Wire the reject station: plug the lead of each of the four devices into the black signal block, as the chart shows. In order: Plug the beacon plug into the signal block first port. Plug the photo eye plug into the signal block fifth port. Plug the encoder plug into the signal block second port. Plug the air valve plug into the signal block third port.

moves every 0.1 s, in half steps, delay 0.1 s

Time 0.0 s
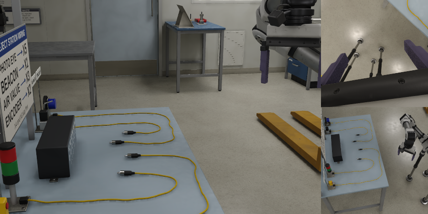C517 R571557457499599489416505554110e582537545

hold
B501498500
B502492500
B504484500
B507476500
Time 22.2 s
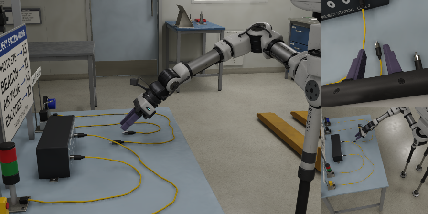C517 R468624573426566488484500599034e592552601

R537508507497498508500e545518518
R525506505
R513504504
R504502501500500500500
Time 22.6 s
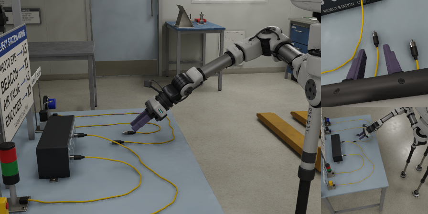C517 R474626574423563487483500599034e599554604

hold
hold
R486510500
R471524498
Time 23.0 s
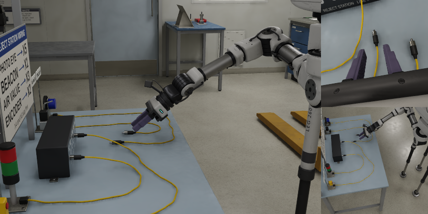C517 R474626574423563487483500599034e600554604

R459536493500502500500
R453540492
R455538494
R461532497
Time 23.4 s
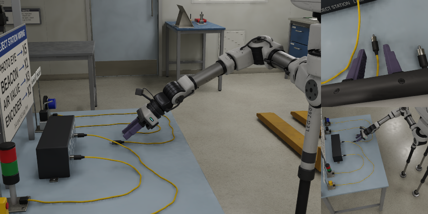C517 R464634573423563487484500599034e592562604

R471522498
R481514496e479510493
R492506499
R498502500
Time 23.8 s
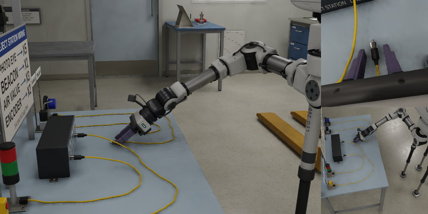C517 R459638572423563487484500599034e585567602

hold
hold
R500500500500500500466
hold
hold
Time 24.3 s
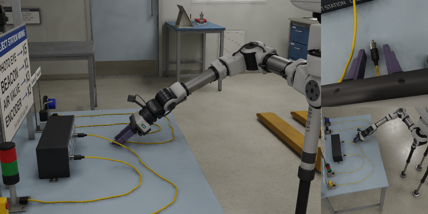C517 R459638572423563488484500599034e585567602

hold
hold
hold
R498492500
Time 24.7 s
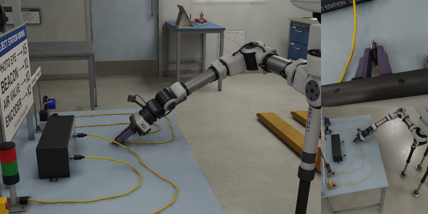C517 R459638572423563488484500599012e585567602

R492478499
R484460488
R476446471
R475448449e471470482
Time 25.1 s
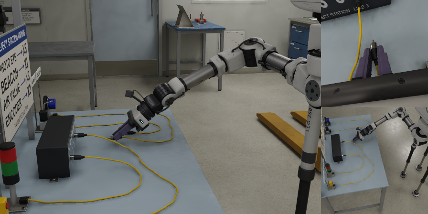C517 R456632570423563488484500599012e583564601

R478460424500502498500e465486480
R484476407e461504481
R487488401502502500500e457516479
R485494403502502500500e454516476
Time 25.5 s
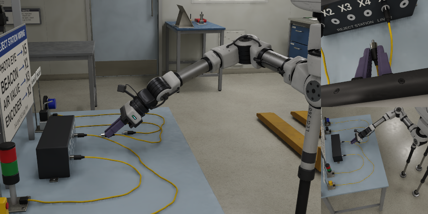C517 R452625553424564488485500599012e576560597

R480498410500502500500e450516470
R472502423
R462506441
R458510459
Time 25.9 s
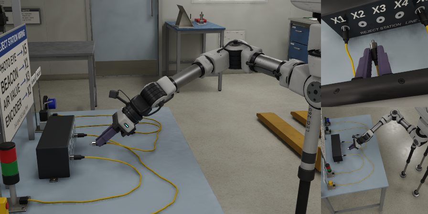C517 R447625535424564489486500599012e566564591

R459512477
R466510488500502500500
R475508495
R486506498500500500500
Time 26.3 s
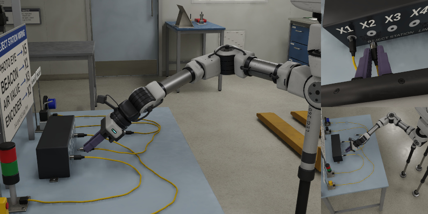C517 R438627530424564490487500599012e557568583

hold
hold
hold
hold
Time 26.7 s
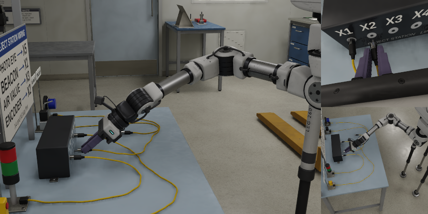C517 R437628530424564490487500599012e556568583

hold
R498500500
R496500499
R494502499
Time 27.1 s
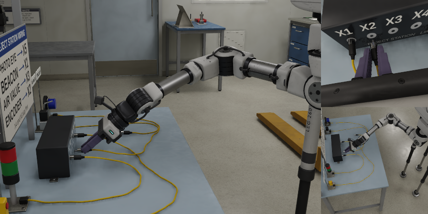C517 R437628530424564490487500599012e556568583

R492502499
R492500497
R492500497e491496491
R492500499e493496493
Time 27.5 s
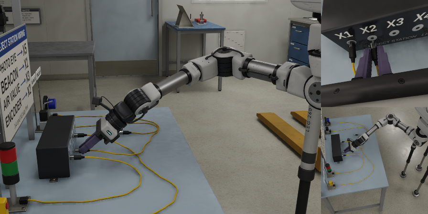C517 R435628529424564490487500599012e555568581

R492500499e493498493
R492500499
R490500499
R488500500
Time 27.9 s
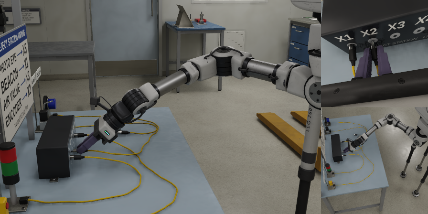C517 R434628529424564490487500599012e554568580

R486500498
R486500498
R484500498
R482500498
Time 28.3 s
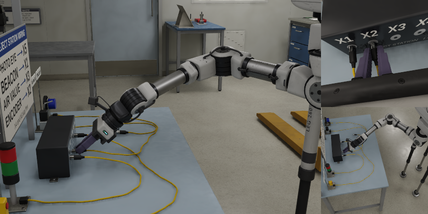C517 R432628529424565490487500599012e553568579

hold
R488500500
hold
hold
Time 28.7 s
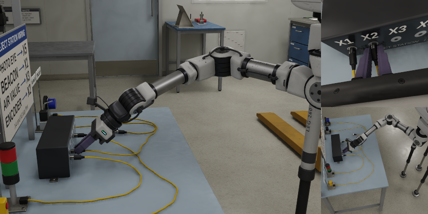C517 R432628529425565490487500599012e552568579

hold
R496500501
R502500502
R504500501
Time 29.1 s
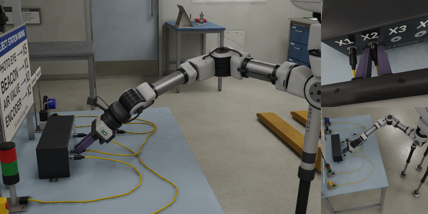C517 R432628529424564490487500599012e553568579

hold
hold
hold
hold
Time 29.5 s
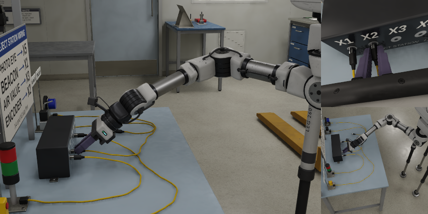C517 R432628529424564490487500599012e553569580

hold
R500500500500500500500
hold
hold
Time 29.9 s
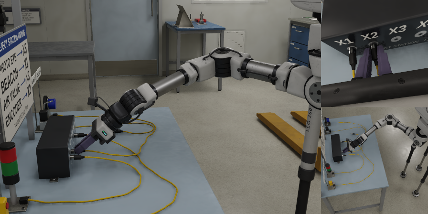C517 R432628529424564490486500599012e553569580

hold
R500500500500500500521
hold
hold
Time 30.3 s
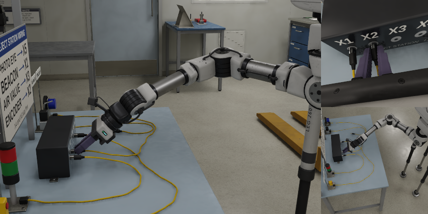C517 R432628529424564490486500599012e553569580

hold
hold
hold
R504496501
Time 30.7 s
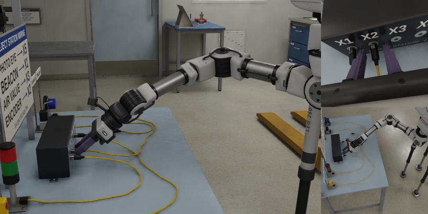C517 R432628529424564490486500599033e553569580

R514486502
R529474508
R546466526
R555466547500502498500
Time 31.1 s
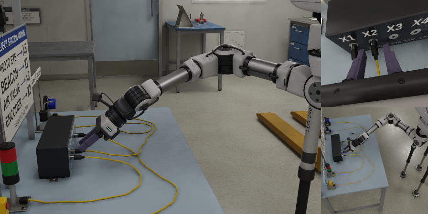C517 R438623532424564490487500599033e558565584

R556480569500506500500e563470546
R552498586500508500500e567486548
R549508594500510500500e567500546
R547510597500512500500e568500541
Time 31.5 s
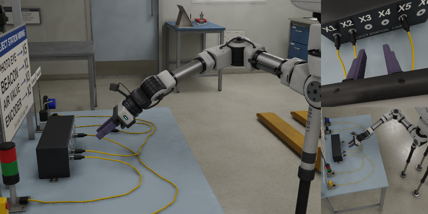C517 R450621549423564494492500600033e572562595

R545510597500514502500e565502536
R545510597500516502500e567504533
R545512597500516502500e564508530
R545510597500514502500e564506526
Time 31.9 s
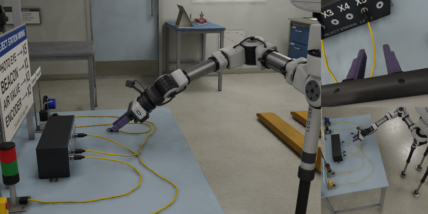C517 R459623568422563502502500600033e583562600

R545510595500512500500e563504522
R542510589500512500500e557500517
R537510578500510500500e548496512
R528506561500506500500
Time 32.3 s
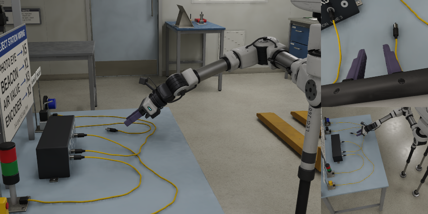C517 R469625589422562510512500599033e599563606

R520504544500504500500
R514504528
hold
hold
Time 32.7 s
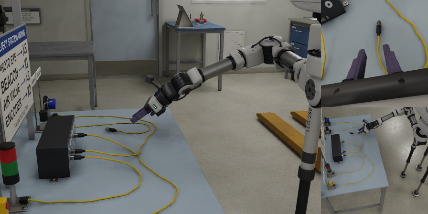C517 R473626596422562511514500599033e603563607

R500500500
hold
hold
hold
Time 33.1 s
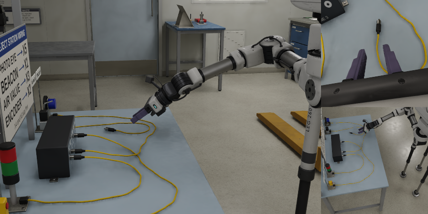C517 R473626596422562511514500599033e603563607

hold
hold
hold
R484504504500504502500
